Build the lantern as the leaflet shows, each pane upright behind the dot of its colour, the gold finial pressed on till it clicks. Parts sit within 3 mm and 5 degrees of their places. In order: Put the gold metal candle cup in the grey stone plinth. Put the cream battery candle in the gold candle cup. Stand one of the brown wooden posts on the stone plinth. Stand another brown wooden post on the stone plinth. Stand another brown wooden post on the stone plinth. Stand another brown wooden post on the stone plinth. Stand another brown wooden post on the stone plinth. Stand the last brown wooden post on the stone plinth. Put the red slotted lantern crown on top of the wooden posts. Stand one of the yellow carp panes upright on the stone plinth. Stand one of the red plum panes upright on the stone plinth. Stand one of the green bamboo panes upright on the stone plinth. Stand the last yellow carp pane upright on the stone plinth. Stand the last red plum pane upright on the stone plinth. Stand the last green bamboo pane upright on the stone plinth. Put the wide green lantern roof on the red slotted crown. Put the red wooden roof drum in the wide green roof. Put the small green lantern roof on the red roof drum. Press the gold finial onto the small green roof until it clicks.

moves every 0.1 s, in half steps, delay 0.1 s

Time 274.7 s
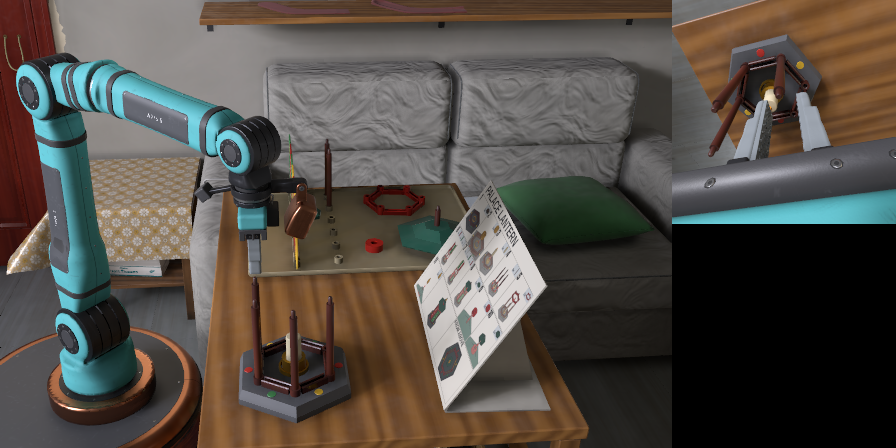C527 R464677551500600500492500600026

R518464604
R520482620
R522494624
R522504624
R522506624
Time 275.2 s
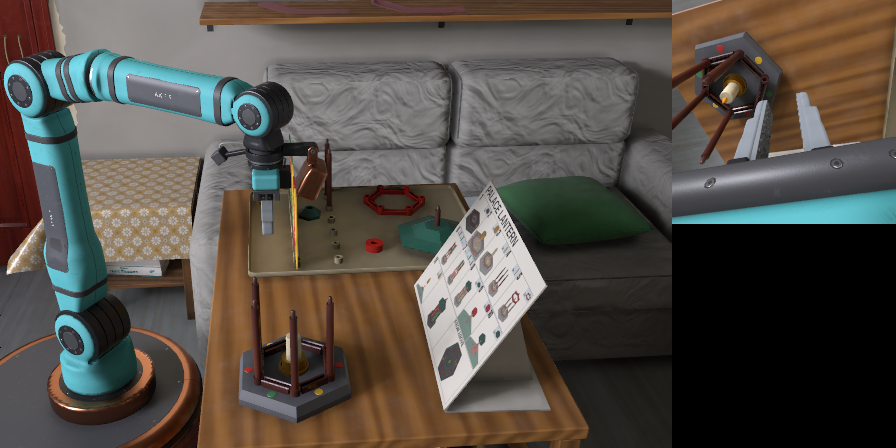C527 R468671575500600499492501600026

R522508624
R522508624502500498506
R522508622
R522508622
R522510624502500500500
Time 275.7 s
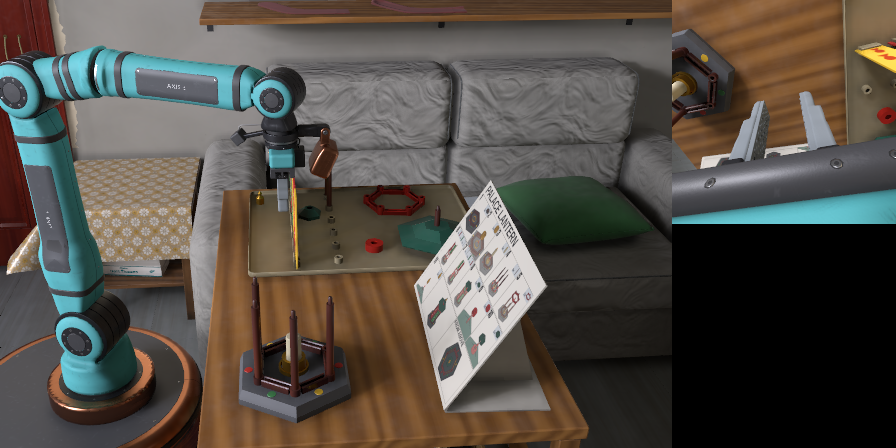C527 R474673604500600499492501600032

R524510624
R524510624
R522510622
R522510624
R522508624
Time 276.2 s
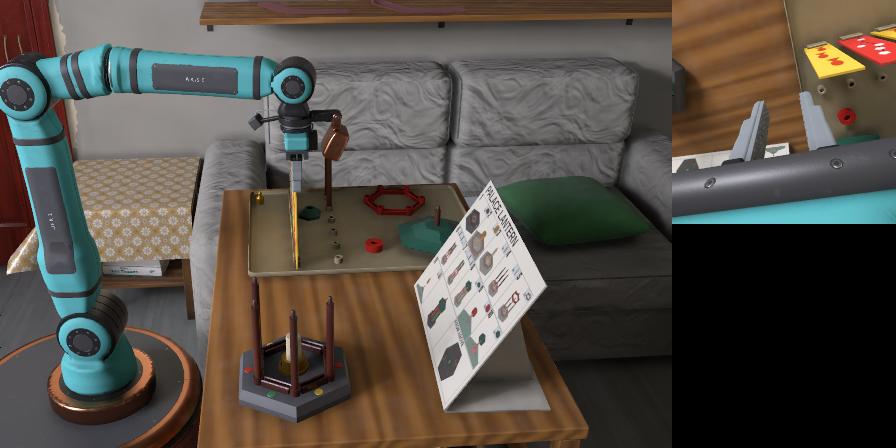C527 R479675632500600499492501600032

R524508624
R522508622
R522510622
R522510622
R524510624
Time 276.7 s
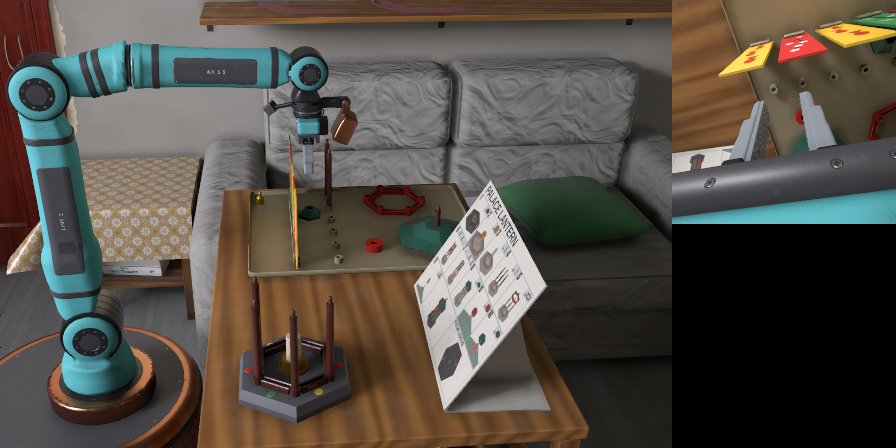C527 R485678661500600499492501600032

R524510624
R522510622
R522510622
R522510622
R524510622
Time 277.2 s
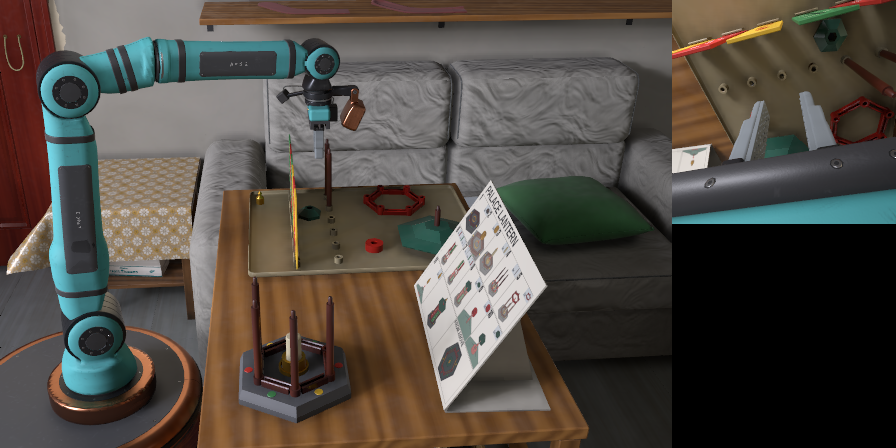C527 R490680690500600499492501600032

R522512616
R521514608
R517516590
R512518569
R507516543
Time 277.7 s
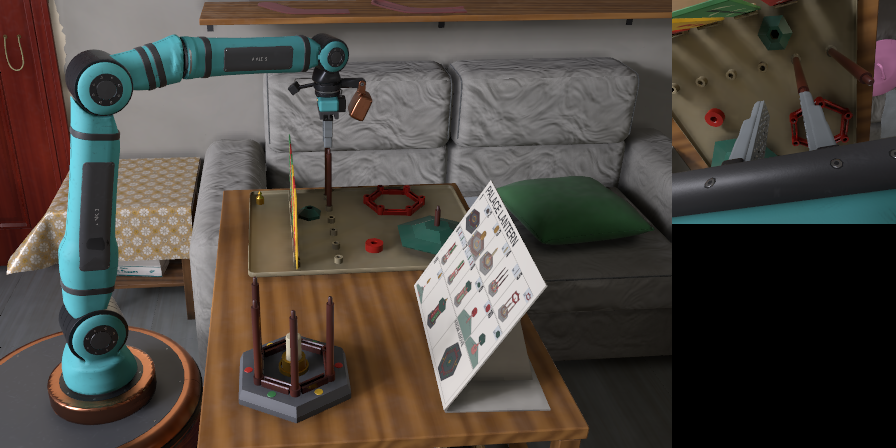C527 R495684715500600499492501600032

R502512522
R499506508
hold
hold
R498498498
hold
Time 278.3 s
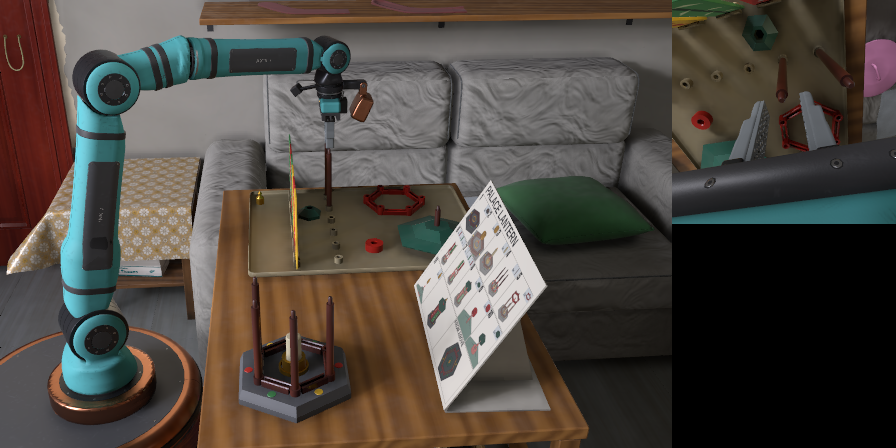C527 R496686719500600500492500600032

hold
hold
R496496496
hold
hold
R498498498
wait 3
R498514498
R498534498
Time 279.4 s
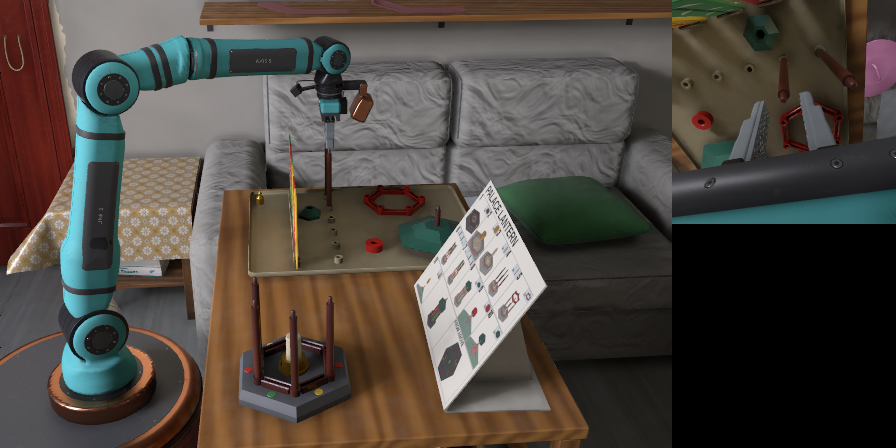C527 R496686719500600500492500600032

R498546498
R498546498
R496536498
R496526498
hold
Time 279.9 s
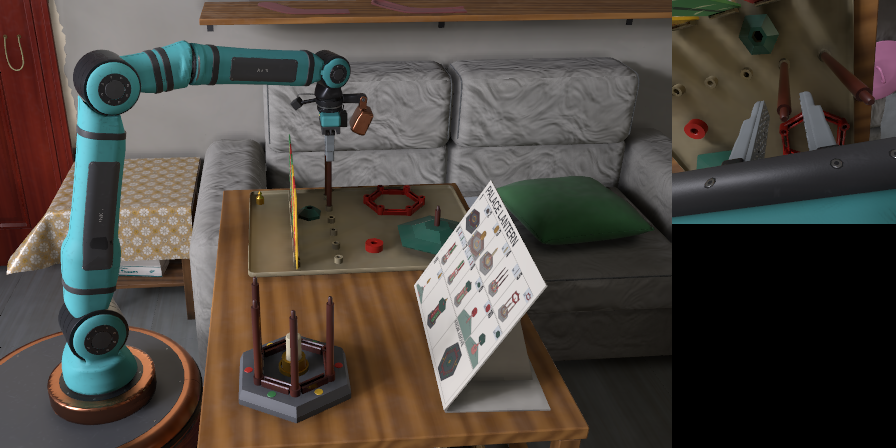C527 R496696719500600500492500600032

R498502500
hold
R498498500500500500468
hold
R498496498
R498496498
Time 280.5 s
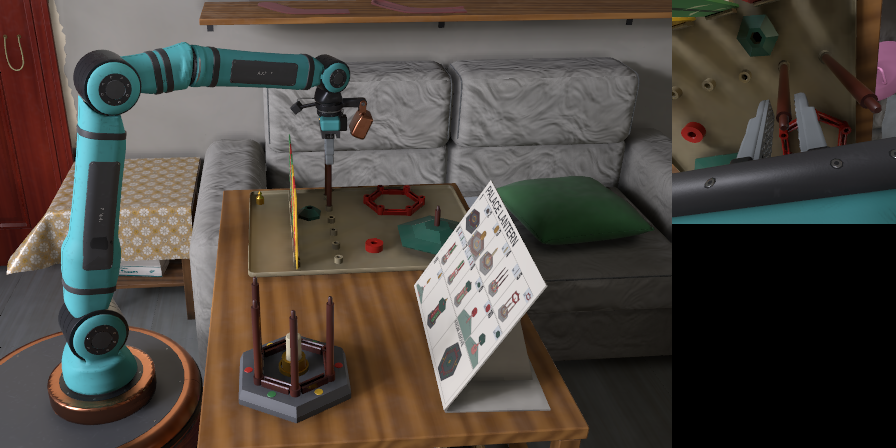C527 R496698719500600500492500600013

hold
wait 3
R498474498
R498454494
R498450474
R496464448
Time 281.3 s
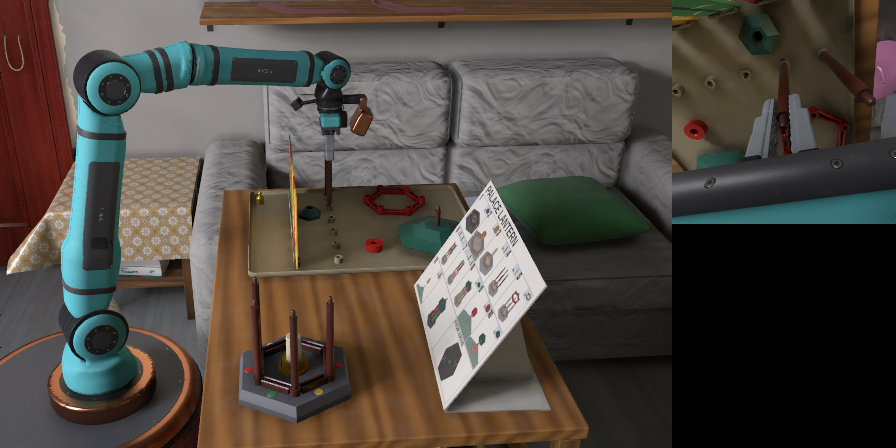C527 R496694719500600500492500600012

R497474415
R497478391
R498486375
R499490371
R496492371
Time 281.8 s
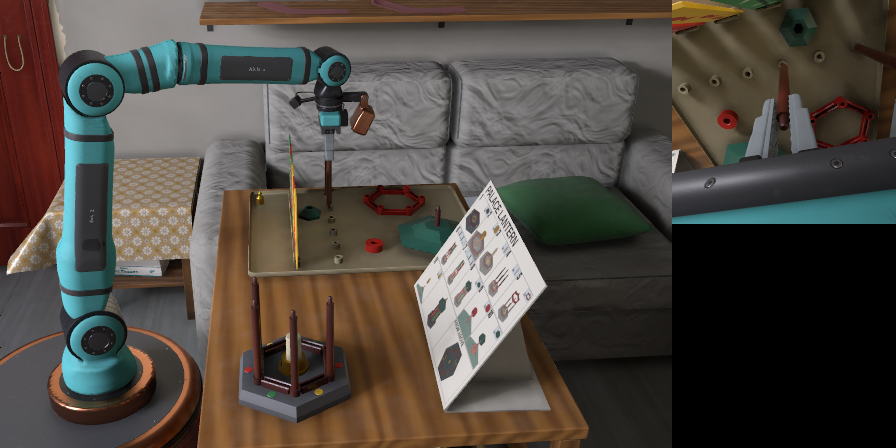C527 R496688699500600501492499600012

R497492371
R497492369
R499492369
R499492369
R498492371
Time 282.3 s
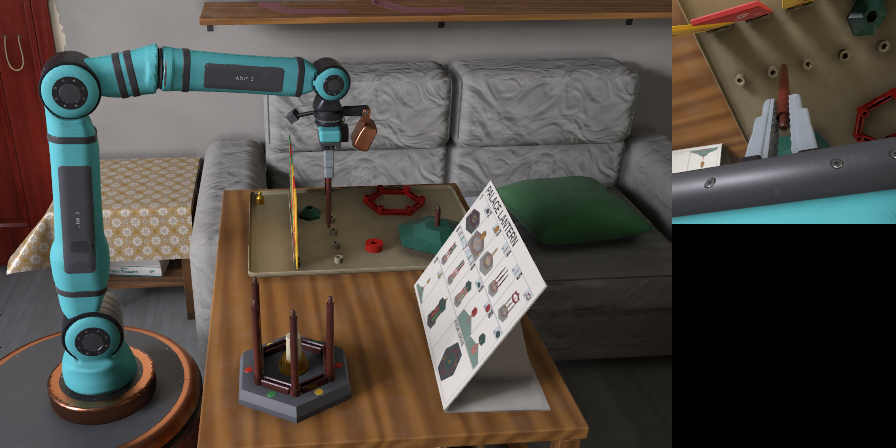C527 R496687669500600501492499600012

R496492371
R496492371
R497492369
R499494369
R499494369
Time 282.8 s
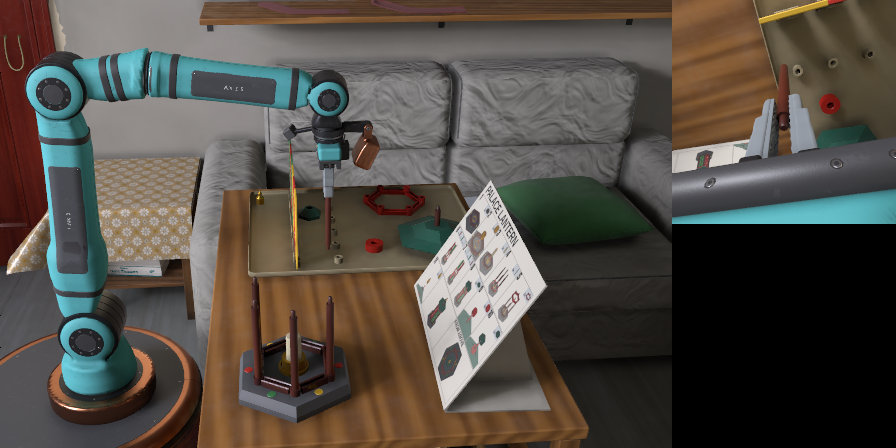C527 R496686639500600501492499600012

R498494371
R498492371
R498492371
R499494369
R499494369
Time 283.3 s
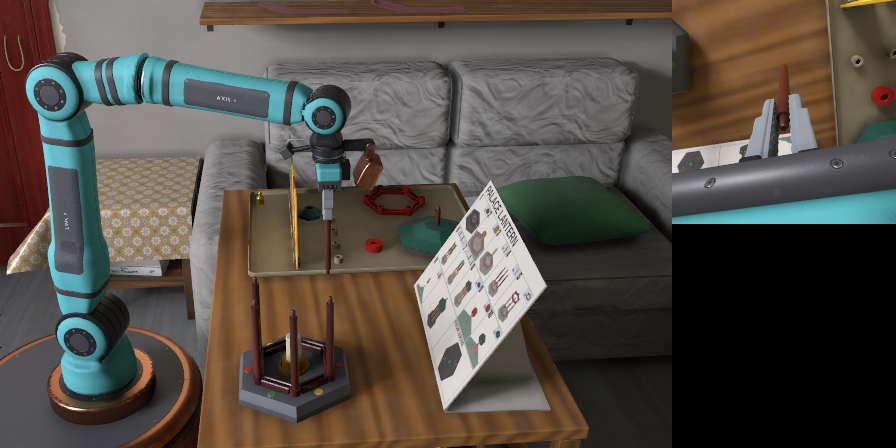C527 R496684609500600501492499600012

R498492371
R498494371
R498494371
R499494371
R498496375
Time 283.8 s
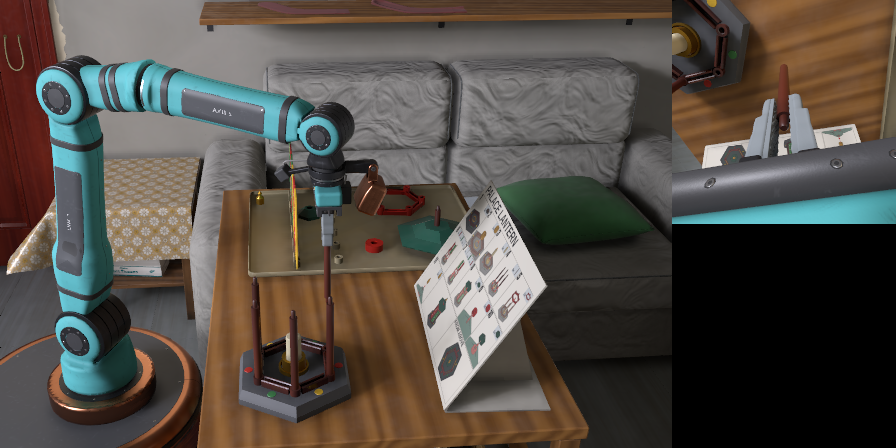C527 R495683579500600501492499600012

R499500384
R500504402
R498508424
R498510452
R498510476
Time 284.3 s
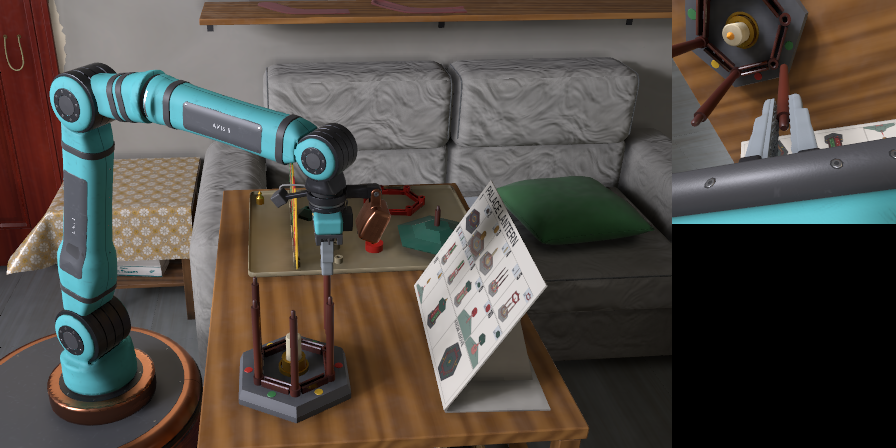C527 R495684554500600501492499600012

hold
R500502500
hold
hold
hold
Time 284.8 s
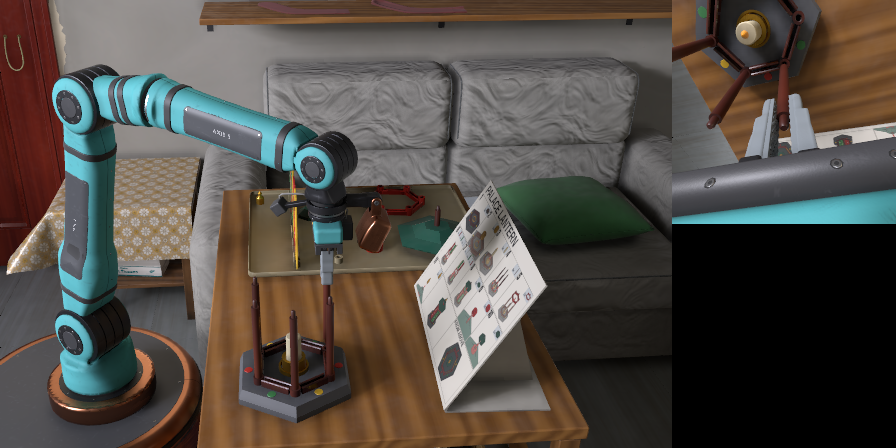C527 R495686551500600500492500600012

hold
hold
R498496504
hold
R500496504
R500498504
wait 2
